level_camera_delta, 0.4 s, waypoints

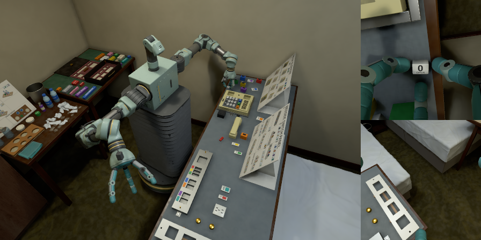R -206 744 393, 38 49 -78, -88 44 -16, 142, tips 0 -82 147, 71 41 147, -71 41 147. L 325 1165 1504, 0 100 0, -100 0 5, 32, tips 0 24 147, 20 -12 147, -21 -12 147. Base. Camera 1182, -4 71 70, 100 6 0

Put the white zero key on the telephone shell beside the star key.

R500500500500500500500t500500500m500500500 L500502500500500500489t500492500i493504500m507504500 B500500500
